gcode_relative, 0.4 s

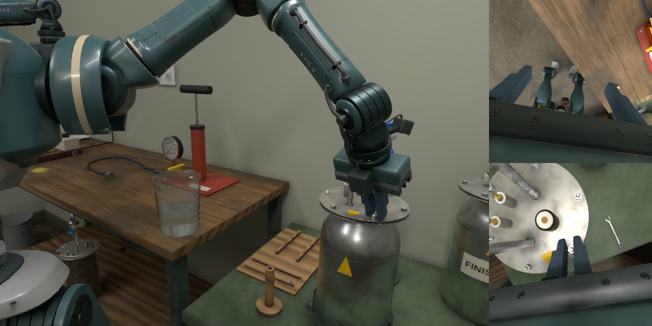R -52 -704 981, 24 -34 -91, -80 -60 1, 11. L 484 27 1175, 0 0 -100, 0 -100 0, 110. Base. Camera -553 -408 1231, 95 -11 -29, -11 -99 0

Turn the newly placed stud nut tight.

T1 G91 G1 X-5.0 Y11.3 Z20.0 A-0.2 B-0.3 C0.0 S25.5
